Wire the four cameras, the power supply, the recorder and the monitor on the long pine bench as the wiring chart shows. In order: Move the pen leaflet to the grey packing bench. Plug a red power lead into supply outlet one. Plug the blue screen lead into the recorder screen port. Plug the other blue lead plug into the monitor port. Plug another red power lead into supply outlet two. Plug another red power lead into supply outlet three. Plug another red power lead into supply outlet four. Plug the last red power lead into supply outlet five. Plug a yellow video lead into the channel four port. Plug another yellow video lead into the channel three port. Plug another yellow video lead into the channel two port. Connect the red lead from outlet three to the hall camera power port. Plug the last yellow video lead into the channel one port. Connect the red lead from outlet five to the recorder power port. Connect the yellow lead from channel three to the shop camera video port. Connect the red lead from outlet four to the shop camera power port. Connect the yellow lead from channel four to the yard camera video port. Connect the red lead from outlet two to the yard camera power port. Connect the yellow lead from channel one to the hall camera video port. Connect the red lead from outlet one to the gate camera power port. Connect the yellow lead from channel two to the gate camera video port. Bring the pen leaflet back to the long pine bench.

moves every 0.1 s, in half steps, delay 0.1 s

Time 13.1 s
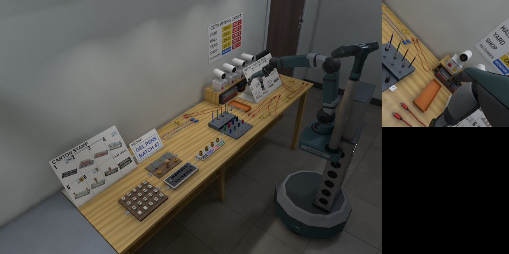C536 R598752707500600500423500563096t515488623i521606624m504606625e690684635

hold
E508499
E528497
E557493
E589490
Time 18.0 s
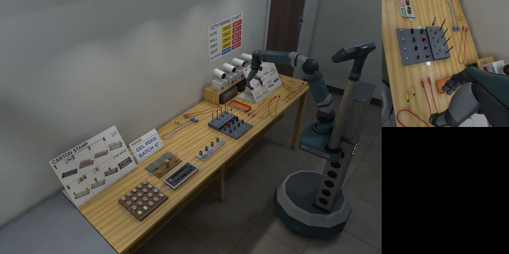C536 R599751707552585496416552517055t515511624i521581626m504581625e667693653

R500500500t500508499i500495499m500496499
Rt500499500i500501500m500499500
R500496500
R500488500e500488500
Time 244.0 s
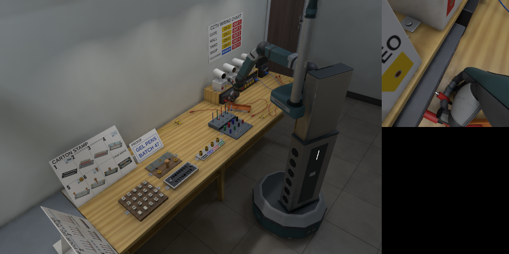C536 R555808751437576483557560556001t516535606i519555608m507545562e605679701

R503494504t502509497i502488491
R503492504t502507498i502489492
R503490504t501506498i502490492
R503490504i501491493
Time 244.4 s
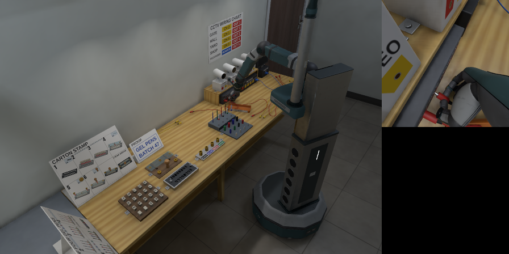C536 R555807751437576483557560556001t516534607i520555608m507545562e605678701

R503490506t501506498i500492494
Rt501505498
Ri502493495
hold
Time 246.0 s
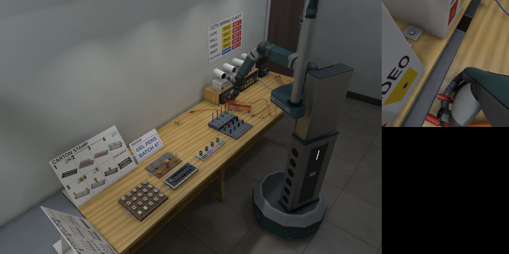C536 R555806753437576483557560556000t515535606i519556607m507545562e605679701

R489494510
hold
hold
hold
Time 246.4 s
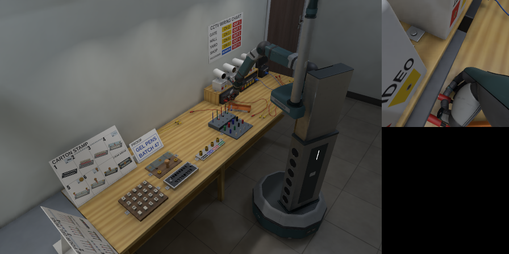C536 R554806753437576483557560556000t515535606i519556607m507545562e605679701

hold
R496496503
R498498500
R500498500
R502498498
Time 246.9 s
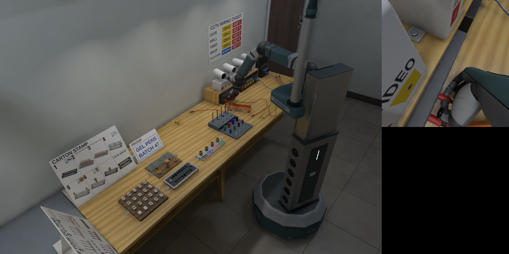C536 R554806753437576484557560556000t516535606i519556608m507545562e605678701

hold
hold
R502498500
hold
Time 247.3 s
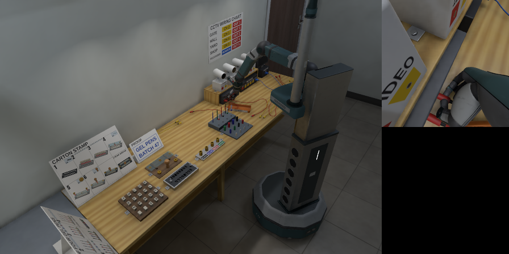C536 R554806753437576483557560556000t517535606i519555608m507545562e605678701

Rt502511495i503487491
Rt501504498i501495497
Rt500499500i500501500
Rt500496501i500503500
Rt500495501i500505500
Rt499490500i498513499m500499505
Rt500493500m500498507
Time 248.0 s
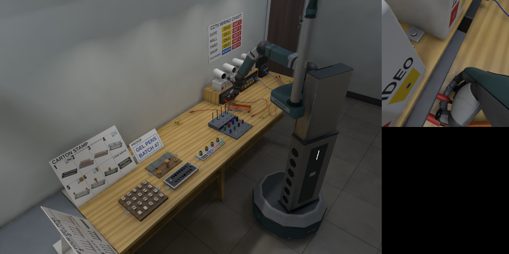C536 R554805753437576484557560556007t516530607i519560608m507545562e605678701

Rt501496499i499507500m500499509
Rt501500499
Rm500500505
R502498500i500499500
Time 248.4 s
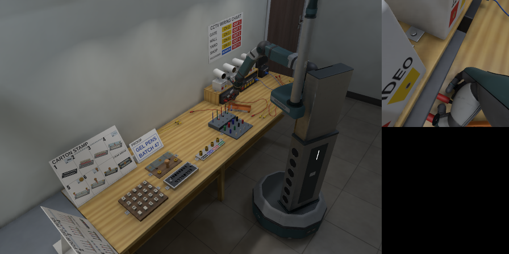C536 R554805753437576484557560556017t517525607i517569607m507543571e605678701

R514488496500502500500
R531474492500504500500
R556460480498508498500
R579456469494514497500
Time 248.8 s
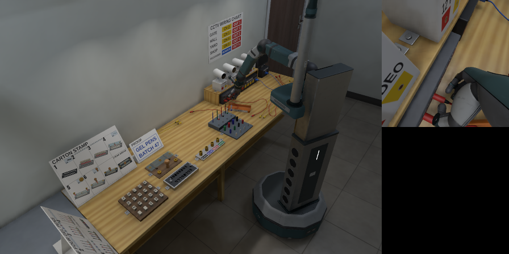C536 R558803752436576485558560556016t517525606i517568607m507543574e607674701

R592466478485524494500
R598482491476532489500
R597492501472536488500
R596494505472538488500
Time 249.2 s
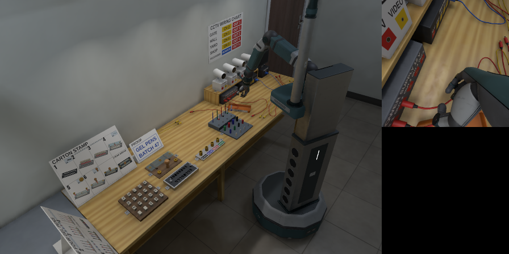C536 R579795748438578488571562535016t517525606i517568607m507543574e617661703

R596494507472540486500
R596496507472540486500
R594496510472540486500
R592498510472542486500
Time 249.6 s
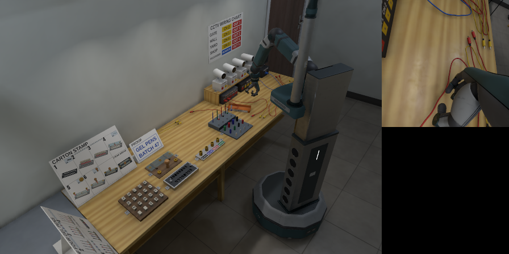C536 R598794750442581490581558504016t517525606i517568607m507543574e624660707

R590498510472542486500
R590498510472542486500
R588498511470542486500
R588500511470542484500
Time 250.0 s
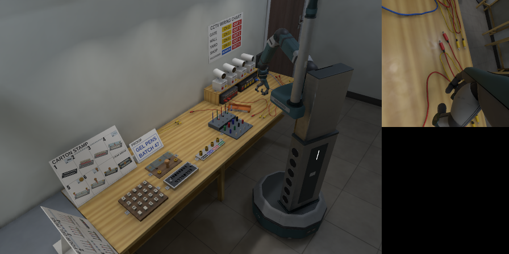C536 R618794752448585490582547467016t517525606i517568607m507543574e635664712

R586498511472540486500
R586498511472540486500
R586500513470540484500
R586500513470538486500
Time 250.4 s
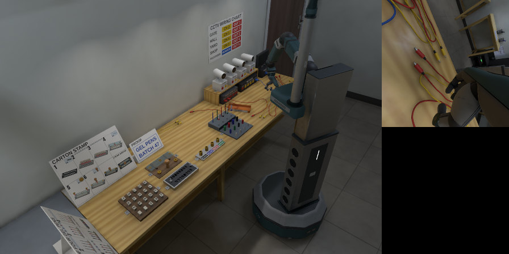C536 R639793754454588487571527435016t517525606i517568607m507543574e647673718

R578500512474534487500
R566500509476528489500
R545502508483520492500
R527502505489512493500
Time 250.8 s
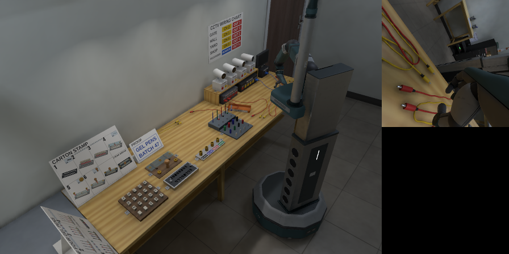C536 R656793757459589480553505415016t517525606i517568607m507543574e659688720

R510500501496506497500
hold
hold
hold
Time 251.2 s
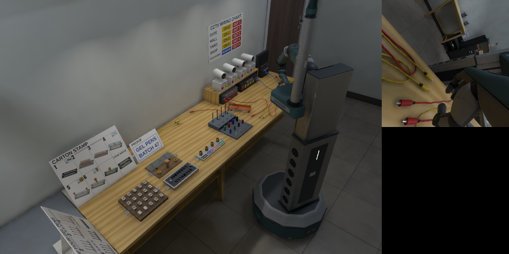C536 R660793757460589478548499412016t517525606i517568607m507543574e661693720

B501500500
B509500500
B521500500
B528500500
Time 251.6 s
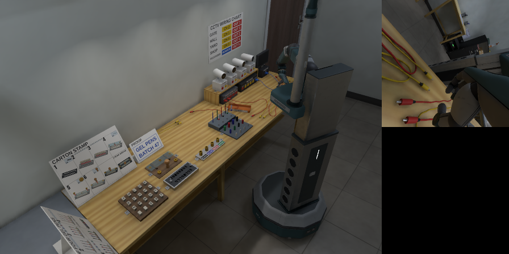C536 R660793758460589478548500412016t517525606i517568607m507543574e660693722

B523500501
R500500500
hold
hold
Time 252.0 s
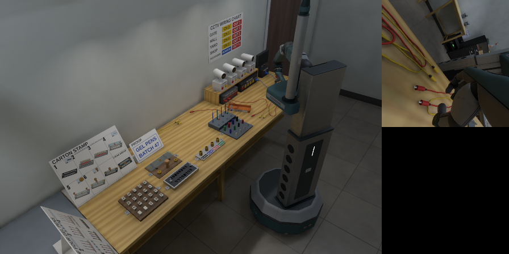C536 R655794768460589478548499412016t517525606i517568607m507543574e657693730

hold
hold
hold
hold
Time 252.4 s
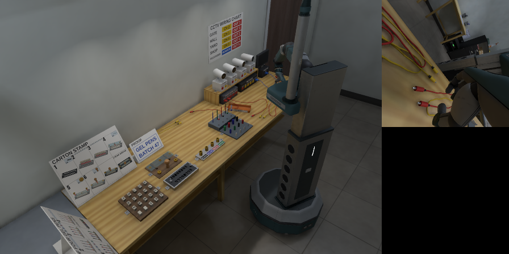C536 R656794767460589478548500412016t517525606i517568607m507543574e657693729

hold
hold
hold
R502500498
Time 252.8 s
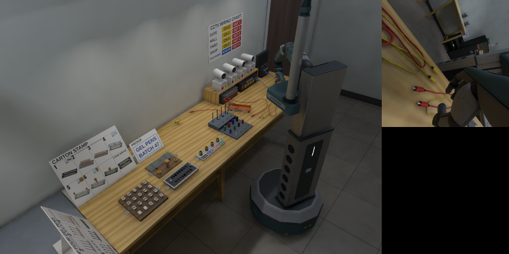C536 R656793767460589478548500412016t517525606i517568607m507543574e657693729

R502502498
hold
hold
hold
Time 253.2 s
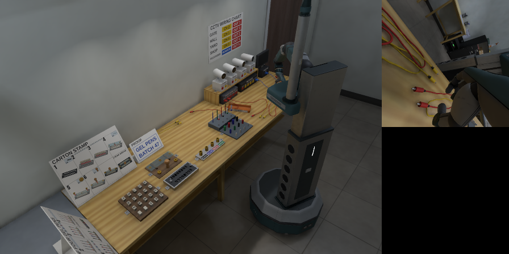C536 R656794766460589478548500412016t517525606i517568607m507543574e657693729

R491512495500498500500t500501500
R483528490500496500500
R474552485500494500500
R471570482500494500500
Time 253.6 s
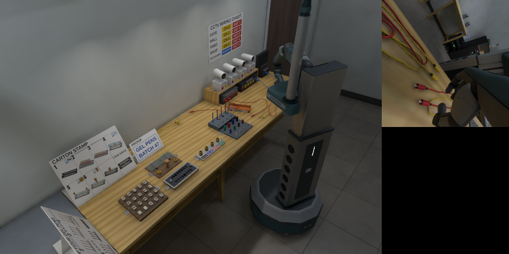C536 R653798765461589477550500413015t517526606i517568607m507543574e656695729

R480566486500496500500
R491548495
R500530498
R502518500
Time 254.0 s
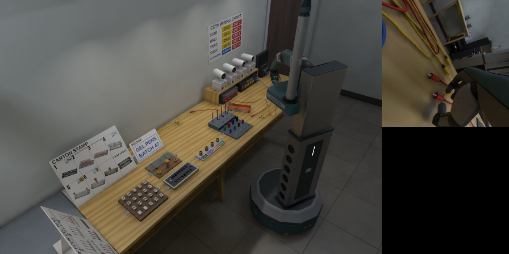C536 R650811763461589476552499415015t517526606i517568607m507543574e653708728

R500508500
R500504500
hold
R500502500
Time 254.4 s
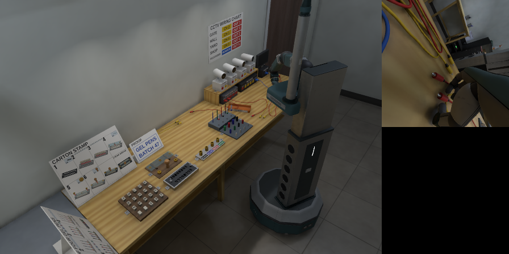C536 R650812763461589476552499415015t517526606i517568607m507543574e653709728

hold
R500500500
hold
Rt500504500i500495500
hold
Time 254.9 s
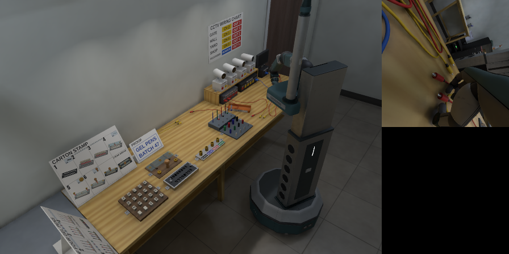C536 R650812763461589476552499415015t517526606i517568607m507543574e653709728

Rt500504500
Ri500496500
Rt500502500i500496500
Rt500502500i500496500
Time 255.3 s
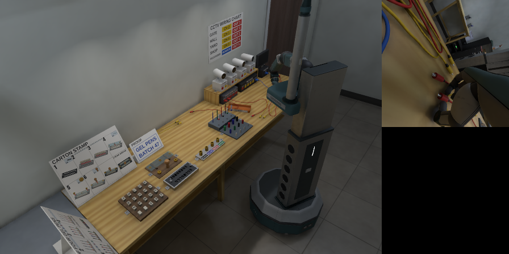C536 R650812763461589476552499415008t517530606i518563607m507543574e653709728

Rt500503500i500496500
Rt500503500i500496500
Rt501503500i500500501
Rt501500499i500499499
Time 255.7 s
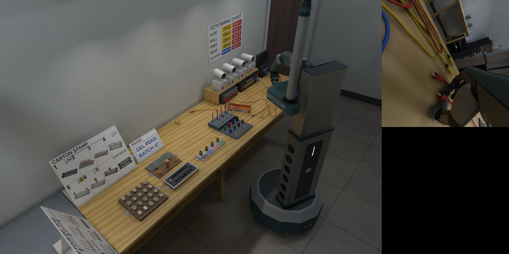C536 R650812763461589476552499415004t517533606i518559608m507543574e653709728

Rt501501498i501497498m500500498
Rt501503497i501495497m500500497
Rt500504498i501496498m500500497
Rm500500497
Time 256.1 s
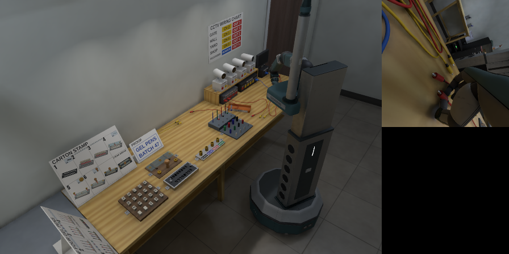C536 R650812763461589476552499415002t518534605i519558607m507543572e653709728

Rt499501501i500498500m500500497
Rt499500501m500500497
Rm500500497
Rm500501498
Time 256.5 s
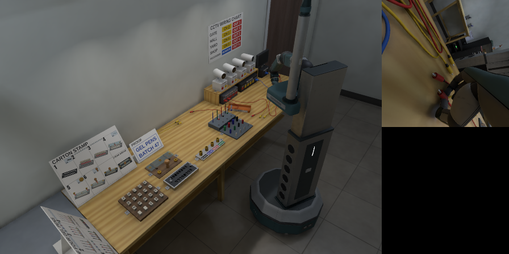C536 R650812763461589476552499415002t518534606i518558607m507543568e653709728

hold
hold
R500500500505508491500
R498502500507520479500
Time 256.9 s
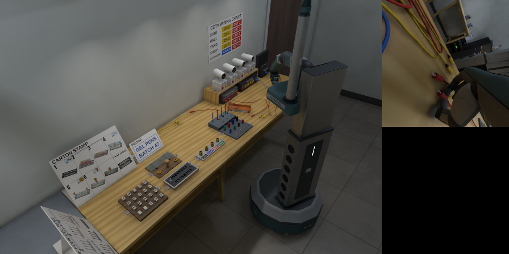C536 R650812763461589476552499415002t518534606i518558607m507544567e653709728

R498502498512530468500t500501499i501497498
R498502498513538464500t500502499m500500499
R498500498512534468500m500500498
R498500500509526479500t500501500i500498500m500500499
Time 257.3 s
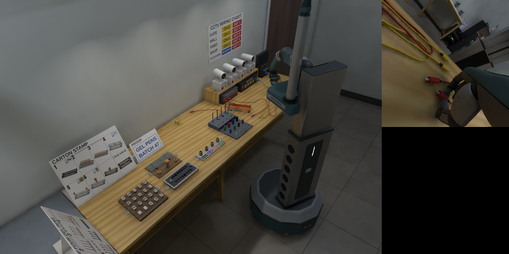C536 R650813763478597490533498405002t517534606i519558607m507544566e651701729

R500500500505514489500
Rm500500501
R500500500500500500500i500498499
hold
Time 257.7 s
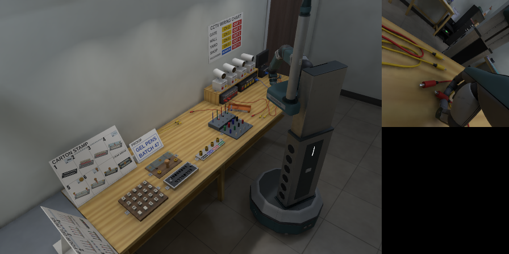C536 R650813763487599497521500402002t517534606i518558608m507544565e650698729

Ri500497498m500500501
Rt501504498i501495497
R500498500t500505497i501494496m500500499
R496482501502498500500i501494497m500501497
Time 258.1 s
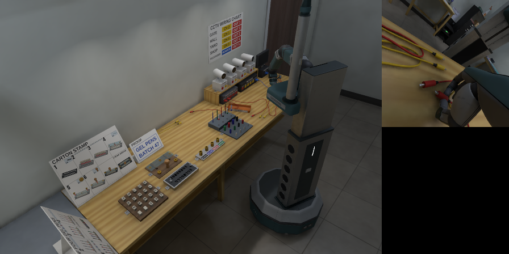C536 R650813763487599497521500402002t517534606i518558607m507544567e650698729

R490464499503494504500t500506498i501493497m500500497
R473450493509482509500m500501498
R454444488514470516500t501506498i502492496
R437452484519458520500
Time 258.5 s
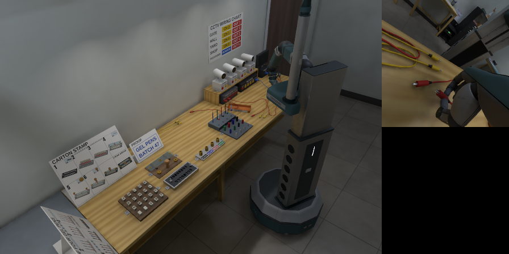C536 R646805763482598501530506405001t517535605i518557608m507545563e646682729

R431466483519452522500t501508497i502491495
R431478483519450522500t501509496i501490494
R431488483521450521500t501511495i501488492
R431494483521448519500t501512494i502487491
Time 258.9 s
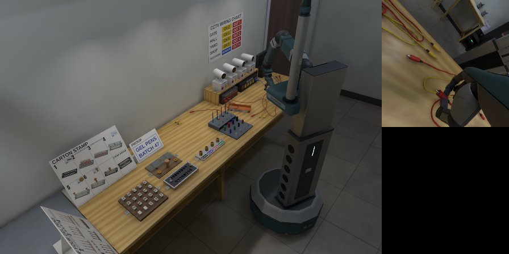C536 R632798759468594505556524420001t518535605i519557608m507545563e639670725

R431496485521448519500t501513494i502486490m500500499
R431500485520446517500
R433502485520446517500t503513494i500485490
R432504487520446516500
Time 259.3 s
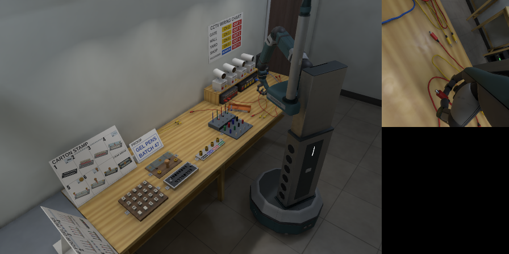C536 R616797755452588503577544453000t517536605i520557608m507545563e630662721

R432504487520446514500
R430508487520446514500
R428508491520446514500
R427510493520448512500
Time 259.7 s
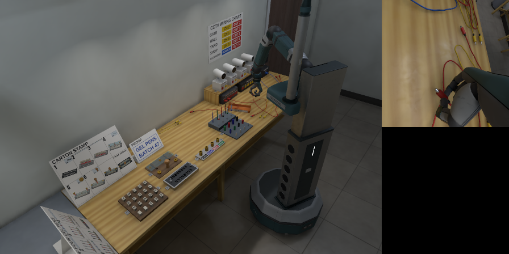C536 R598799751442581492582558499000t518536605i518557608m507545562e620660716

R423512496522450511500
R419516498521450509500
R418518505519452508500
R423522512517460506500
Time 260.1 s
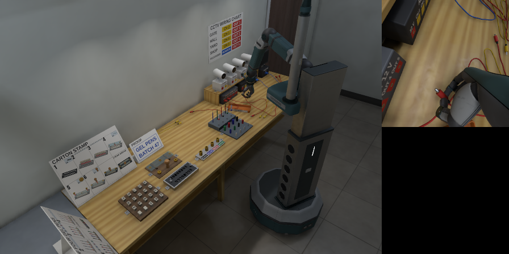C536 R580801750441579481570561538000t518536605i518557608m507545562e611664713

R432526517515470506500
R452522518508482503500
R472516516504492501500
R487508510t501512495i503486490
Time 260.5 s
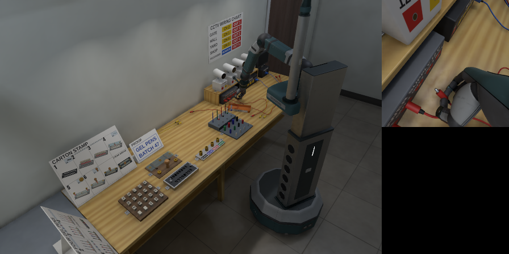C536 R568806754444579476558559556000t518536605i518557608m507545562e606671712

Rt500507498i502489493
Rt500505499i502492494
hold
R498500502
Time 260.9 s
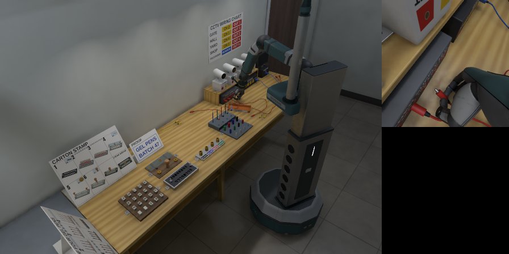C536 R567807754443579476558559557001t518535606i519557608m507545562e606672712

R491504505
R483508506500498500500
R483506508
R485502510
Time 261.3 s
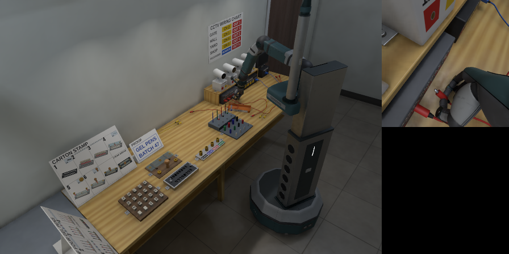C536 R565808755443579476558559557001t518535606i519557608m507545562e605674712

R489500509
R491500507
R495500505
hold
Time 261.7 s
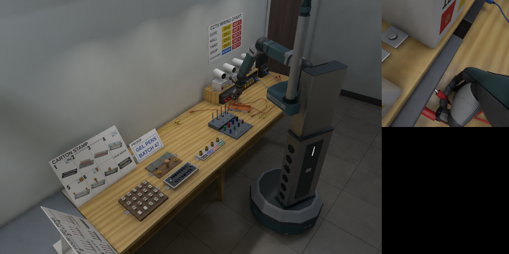C536 R562808757443579476557559557001t518535606i519557608m507545562e604676712

Rt501507497i502490494
Rt501509496i502489493
Rt501510496i501488492
R501494504t501509496
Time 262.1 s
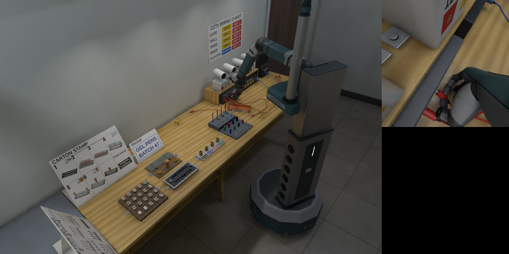C536 R562808757443579476557559557000t518535606i524556607m507545562e605676712

R501490504i497490493
R504490503t502507497i499490494
R504490503t502506498i500491495
R505490505i500492495
